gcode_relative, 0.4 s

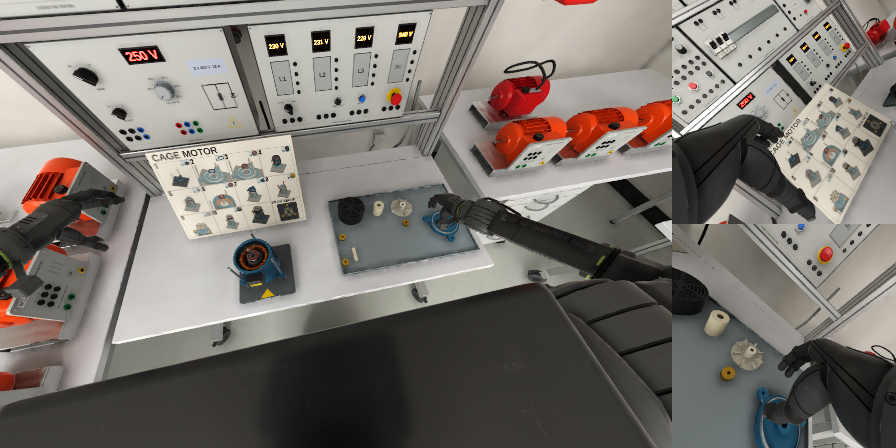R 433 -404 118, 13 0 -99, 99 -10 13, 44, tips 12 11 104, 20 68 105, 5 67 105, -8 34 56, -18 32 50. L 429 381 337, 38 -18 -91, -82 38 -42, 81, tips 13 10 103, 18 -89 104, 3 -90 105, -11 -90 102, -24 -88 86. Base. Camera 117 -14 721, 49 -10 -86, -20 -98 0

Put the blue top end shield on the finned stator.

T1 G91 G1 X4.0 Y-55.0 Z-24.5 A0.9 B4.7 C-10.0 S43.8
